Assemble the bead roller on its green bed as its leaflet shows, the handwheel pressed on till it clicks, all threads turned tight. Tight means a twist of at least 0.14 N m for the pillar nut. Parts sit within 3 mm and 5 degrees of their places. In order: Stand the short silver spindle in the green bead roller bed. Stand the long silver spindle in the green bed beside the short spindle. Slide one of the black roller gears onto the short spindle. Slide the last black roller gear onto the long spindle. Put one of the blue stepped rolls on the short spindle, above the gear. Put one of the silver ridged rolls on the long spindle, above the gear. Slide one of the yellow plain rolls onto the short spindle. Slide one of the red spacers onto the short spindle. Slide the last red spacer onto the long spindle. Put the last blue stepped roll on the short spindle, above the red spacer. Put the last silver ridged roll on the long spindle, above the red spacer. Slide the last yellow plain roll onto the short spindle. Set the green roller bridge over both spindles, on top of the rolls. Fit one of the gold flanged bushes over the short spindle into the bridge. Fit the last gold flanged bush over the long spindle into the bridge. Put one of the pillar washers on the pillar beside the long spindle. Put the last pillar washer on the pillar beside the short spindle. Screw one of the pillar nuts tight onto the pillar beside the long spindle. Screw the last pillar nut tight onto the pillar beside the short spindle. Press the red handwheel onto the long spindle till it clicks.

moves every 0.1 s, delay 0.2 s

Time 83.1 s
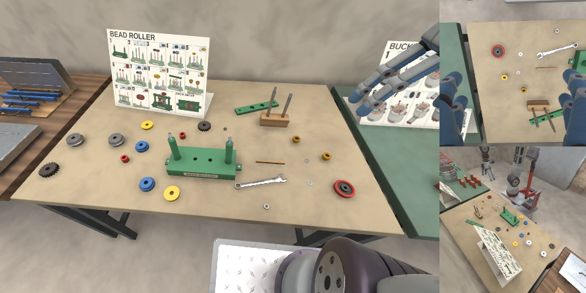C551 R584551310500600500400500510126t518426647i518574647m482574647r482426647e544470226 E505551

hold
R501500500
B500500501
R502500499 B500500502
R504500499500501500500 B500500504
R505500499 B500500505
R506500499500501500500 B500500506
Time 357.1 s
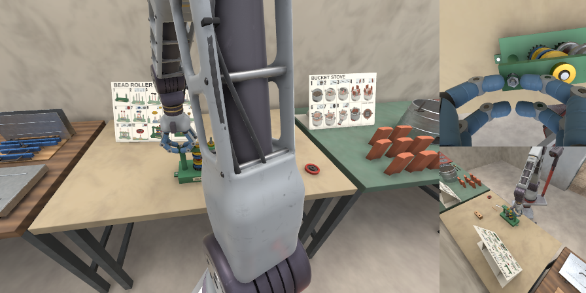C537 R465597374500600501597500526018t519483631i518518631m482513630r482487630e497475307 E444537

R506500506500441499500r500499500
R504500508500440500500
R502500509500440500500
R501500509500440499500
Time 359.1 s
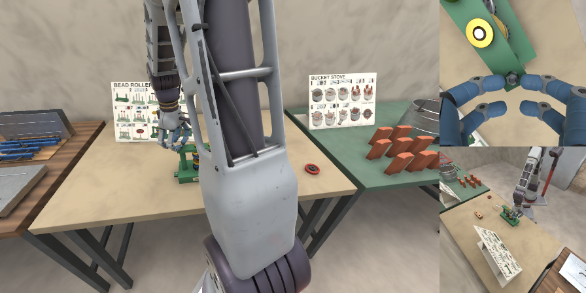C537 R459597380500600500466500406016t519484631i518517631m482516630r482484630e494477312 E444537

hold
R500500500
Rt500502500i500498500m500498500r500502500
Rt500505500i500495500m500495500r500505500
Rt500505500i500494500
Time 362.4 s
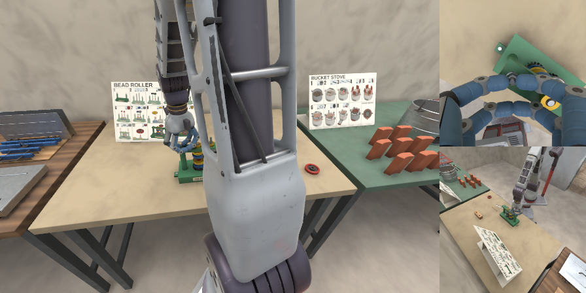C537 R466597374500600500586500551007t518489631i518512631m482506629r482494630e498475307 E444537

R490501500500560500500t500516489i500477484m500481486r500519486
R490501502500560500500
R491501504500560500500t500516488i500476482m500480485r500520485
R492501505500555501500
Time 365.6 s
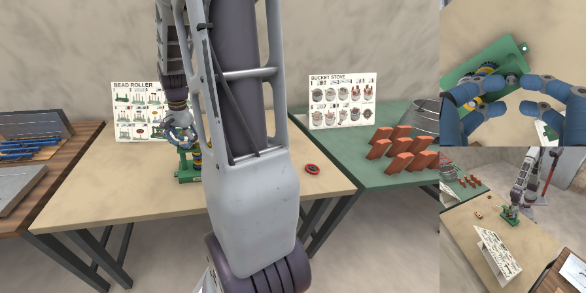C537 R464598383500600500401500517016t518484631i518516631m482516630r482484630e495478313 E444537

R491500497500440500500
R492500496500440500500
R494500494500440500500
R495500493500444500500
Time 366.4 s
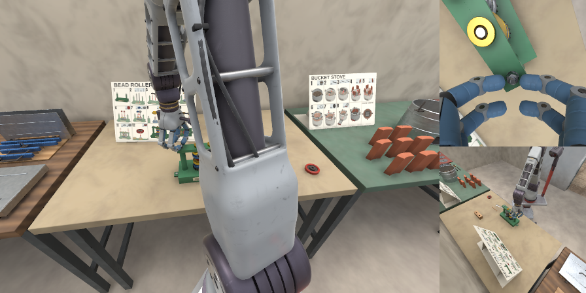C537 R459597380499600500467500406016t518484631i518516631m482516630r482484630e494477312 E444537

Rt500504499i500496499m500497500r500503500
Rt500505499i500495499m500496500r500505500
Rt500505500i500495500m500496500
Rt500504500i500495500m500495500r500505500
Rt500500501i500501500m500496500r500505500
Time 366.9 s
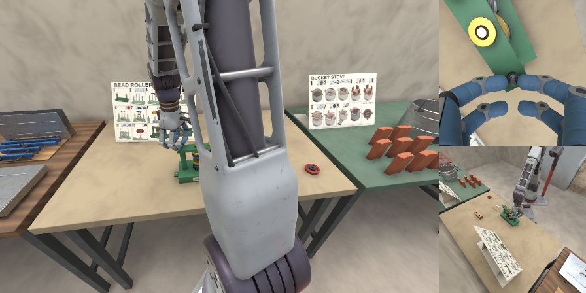C537 R459597380499600500466500406008t518488630i518513630m482512630r482488630e494477312 E444537

R500501500t500498499m500496500r500505500
Rt500498499m500495500r500505500
Rr500504500
Rt500504499i500495498m500496498r500504498
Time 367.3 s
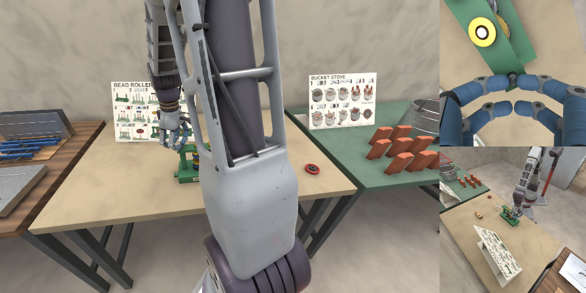C537 R459598380499600500466500406010t518487630i518513630m482507631r482493631e494477312 E444537

Rt500511495i500485492m500488491r500513491
Rt500503501i500500501m500497500r500502500
Rt500503498i500495497m500495497r500506497
Rt500509494i500485491m500486492r500514491
Rt500515489i500477484m500478483r500522482
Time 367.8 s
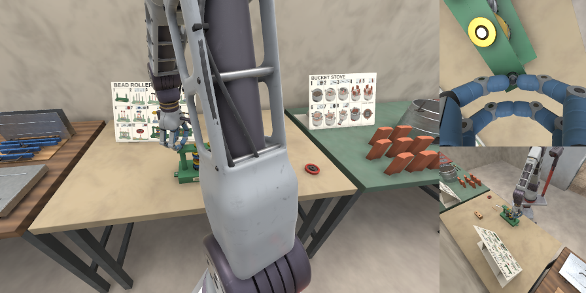C537 R459597380499600500466500406007t518489631i518513631m482506630r482494631e494477312 E444537

R500500500500504500500t500516489i500476483m500477482r500523481
R500500501500511500500i500475483r500523482
R502500503500523500500t500517488i500475482m500477483
R503501505500535500500
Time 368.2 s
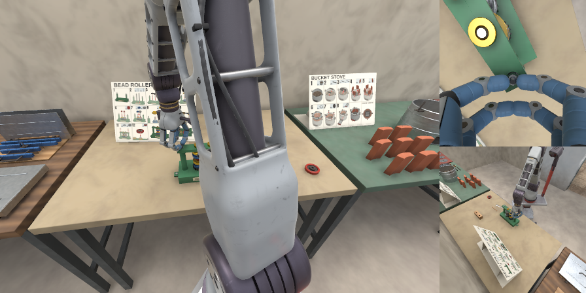C537 R459597380499600500462500407007t518489631i518512631m482505630r482495630e494477312 E444537

R505501505500546500500
R506501505500555500500
R508501504500560500500
R509501502500561500500
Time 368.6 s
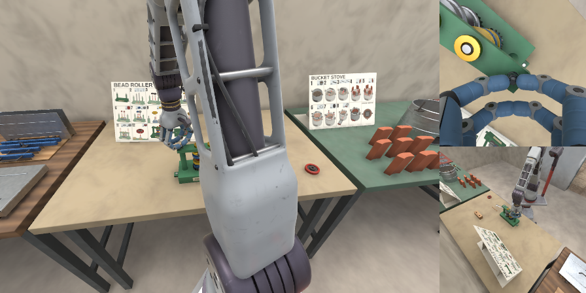C537 R461597382500600500419500441007t518489631i518512631m482505630r482495630e494478314 E444537

R509501500500561500500
R508501498501561500500
R508501496501562500500
R507501495501562501500
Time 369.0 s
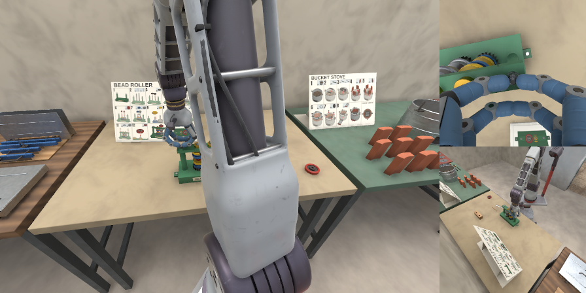C537 R465597382500600500403500524007t518489631i518512631m482505630r482495630e496477313 E444537

R505501493500561501500
R503501492500561500500
R501501492500562500500
R499501491500562500500
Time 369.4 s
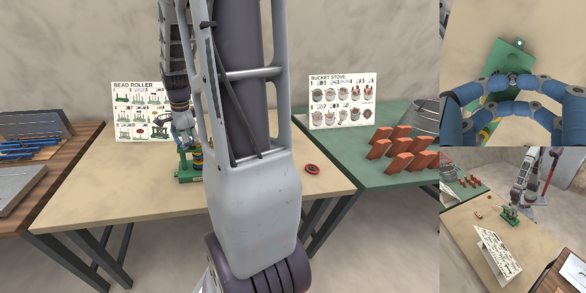C537 R468597380499600500458500591007t518489631i518512631m482505630r482495630e497476311 E444537

R497501492500561500500
R495501493501561500500
R493501494501562500500
R492501495500562500500
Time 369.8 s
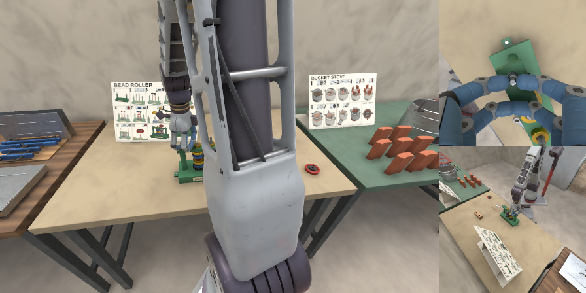C537 R468597376500600500544500590007t518489631i518512631m482505630r482495630e498475308 E444537

R491501497500561501500
R490501499500561500500
R490501501500559500500
R491501502500554500500
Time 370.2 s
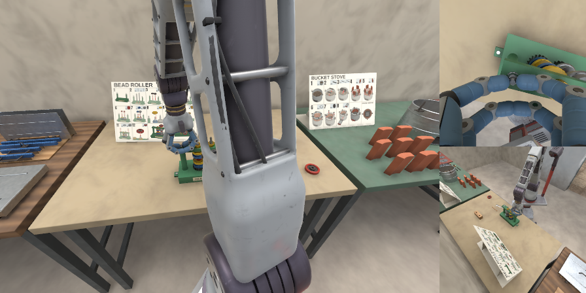C537 R465597373499600500597501523007t518489631i518512631m482505630r482495630e497475307 E444537

R493501503500546500500
R494501504500539500500
R496501504500532500500
R497501503500526501500
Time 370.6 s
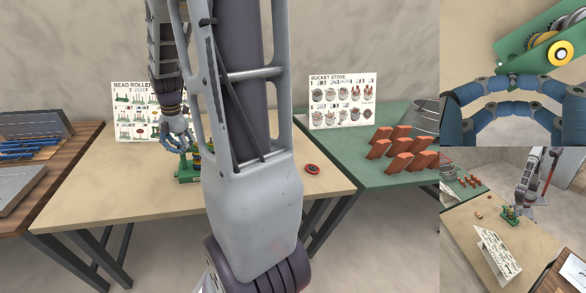C537 R461598374500600500588500452007t518489631i518512631m482505630r482495630e495476308 E444537

R498501503500517501500
R499501502500508500500
hold
hold
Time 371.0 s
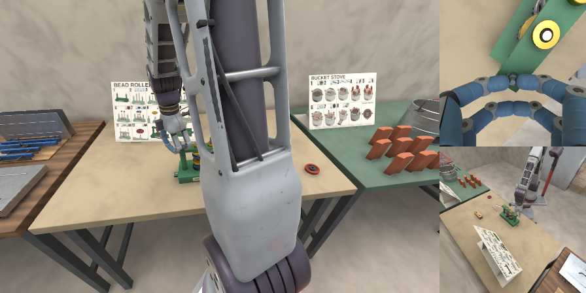C537 R460597375499600500568500427007t518489631i518513631m482505630r482495630e495476309 E444537

Rt500513491i500480487m500482488r500519487
Rt500505497i500492496m500493496r500507496
Rt500499500i500500501m500499500r500501500
Ri500501500m500501500r500499500
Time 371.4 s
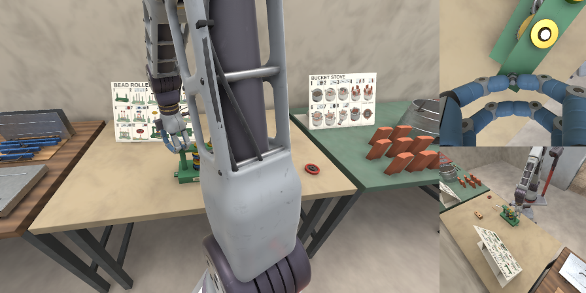C537 R460597375500600500567500426008t518489631i518513631m482505630r482495630e495476309 E444537

Rt500499500
Rt500498500i500502500m500500499r500500499
R500500500t500496500i500504500m500502499r500498499
Rt500494500i500508500m500508500r500492500
Rt500492500i500509499m500512500r500488500
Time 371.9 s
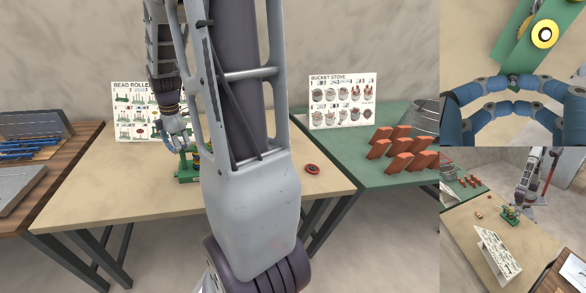C537 R460598375500600500567500426011t518487631i518514631m482507630r482493631e495476309 E444537

Rt500495499i500506499r500489500
Ri500502500
Ri500498500
R500499500
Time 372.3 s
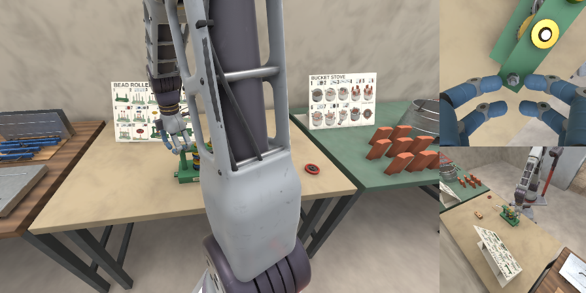C537 R460598375500600500567500426026t518480631i518522631m482518630r482482630e495476309 E444537

R500493500m500501500
R500487500
R500483500
R500484500
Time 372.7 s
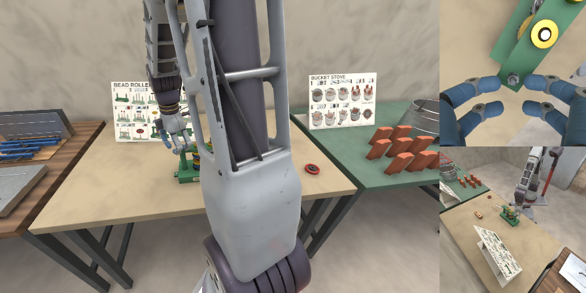C537 R460596375500600500567500426024t518480630i518520631m482520630r482480630e496476308 E444537

R500490499
hold
R500500500
hold
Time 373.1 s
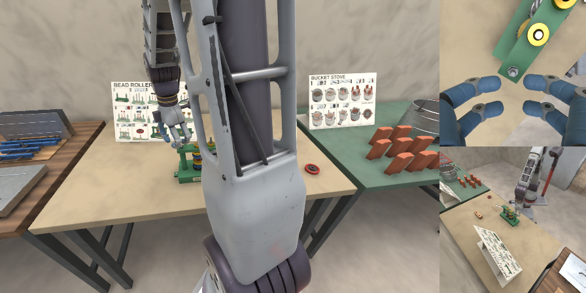C537 R460591375500600500567500426024t518480630i518520631m482520630r482480630e497475305 E444537

Rt501500501m500500501
Rt501494506i500506506m500506506r500493506
Rt500480514i500523515m500523515r500477515
Rt500461517i500542517m500542517r500458517
Rt500459511i500546510m500546510r500454510
Rt500468503i500533502m500533502
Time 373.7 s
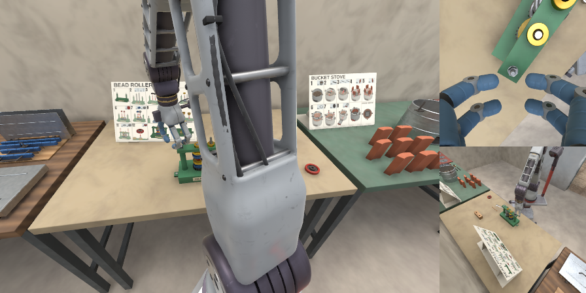C537 R460590375500600500567500426049t519468640i518533641m482533641r482467641e497475305 E444537

Rt500482498i500516498m500516498r500483498
hold
hold
R501494500t500504500i500499500m500499500r500501500
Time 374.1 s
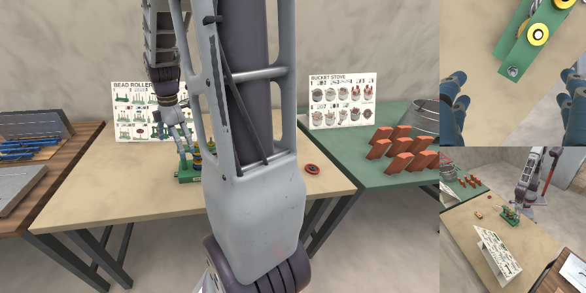C537 R460590375500600500567500426126t519427647i518573647m482573647r482427647e497475305 E444537

R505486500500498500500t500508500i500495500m500495500r500505500
R518479501500491500500t500511500i500492500m500492500r500509500
R533477502500483500500t500511499i500490499m500490499r500510499
R548481503500474500500t500508500i500490499m500490499r500510499
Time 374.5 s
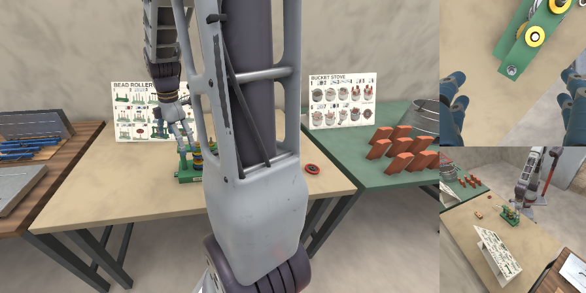C537 R463585375500600500571500430118t519434647i518568647m482568647r482431647e499474302 E445537

R559489503500468500500t500506500i500490499m500490499r500510499
R564497504500466499500t500504500i500490500m500490500r500511500
R565503504500465499500t500504500i500489500m500489500r500511500
R565507504500465499500t500505500i500489500m500489500r500512500
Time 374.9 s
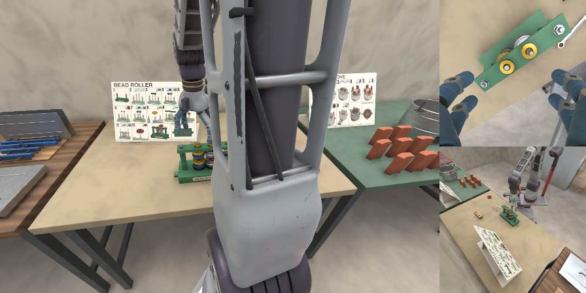C537 R486580377499600500594501465096t519444647i518556646m482556646r482444646e507472296 E444537

R565509504500465499500t500507500i500488500m500488500r500512500
R565512504500465499500t500508500i500495500m500495500r500506500
R564514504500465499500t500508500i500495500m500495500r500505500
R564515504500466499500t500508500i500496500m500496500r500503500
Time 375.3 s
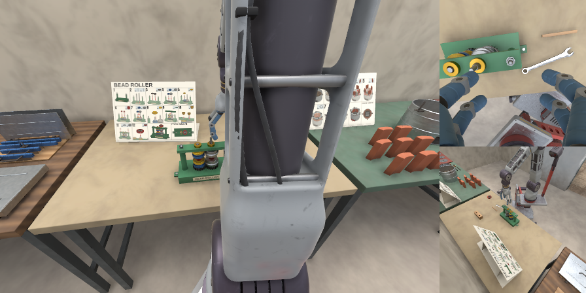C537 R514584378499600500599501515076t519451647i518543647m482543647r482457646e512472297 E444537

R564516504500466499500t500499500i500495500m500495500r500505500
R563517504500466499500t500509499i500481497m500481497r500519497
R563519504501466499500t500502500i500499500m500499500r500501500
R562520504501466499500t500505500i500496500m500496500r500503500
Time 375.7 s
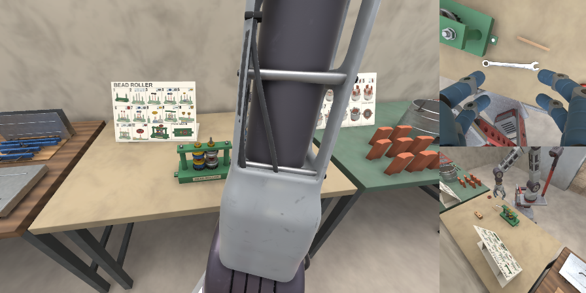C537 R540590380499600500580501560064t519456647i518537646m482537646r482464646e519474305 E444537

R562521505500466499500i500508501m500508501r500491501
R561523504500466499500r500495501
R561525504500467499500
R560527504500468499500
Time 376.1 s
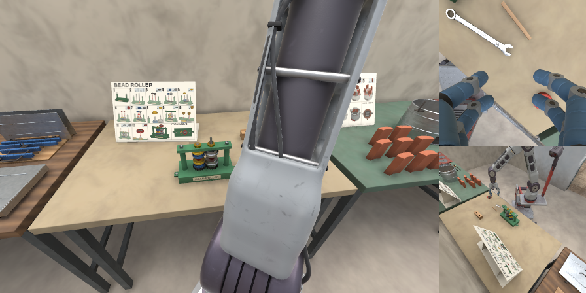C537 R566599381499600500542500591060t519461647i518537646m482537646r482463646e532479315 E444537

R557529504500469499500t500499500
R550530503500473499500
R540529503501478499500
R525524502501486499500
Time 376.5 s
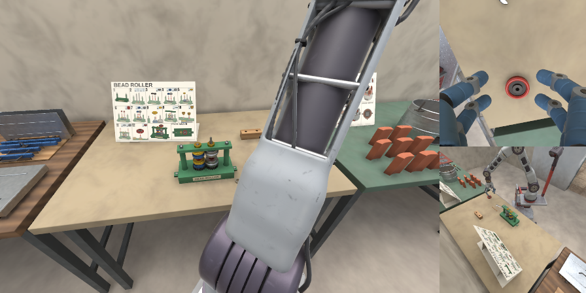C537 R590611382499600500500500600062t519461647i518539646m482539646r482461647e547488324 E444537

R512517501500493499500
R504508501
hold
hold
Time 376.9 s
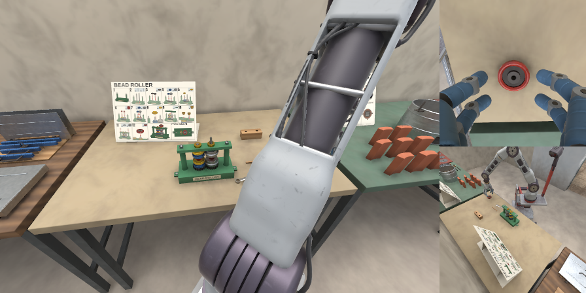C537 R597618383499600500486500599062t519460647i518539646m482539646r482461647e553493328 E444537

R499500500500500500500
R500501500
R499504501
R499509501
R499514501
